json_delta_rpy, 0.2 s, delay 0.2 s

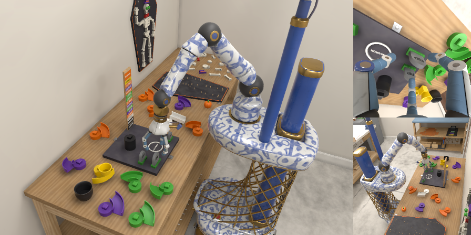R 384 341 100, 1 15 -99, -1 99 15, 77, tips 0 -47 147, 40 23 146, -40 23 147. Base. Camera -29 1229 999, 28 -75 -59, -92 -38 5

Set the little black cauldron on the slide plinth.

{"arm": {"position": {"x": 30.5, "y": -28.3, "z": 2.4}, "rotation": {"roll": -3.5, "pitch": -0.3, "yaw": 5.8}, "grip": 0.75}}
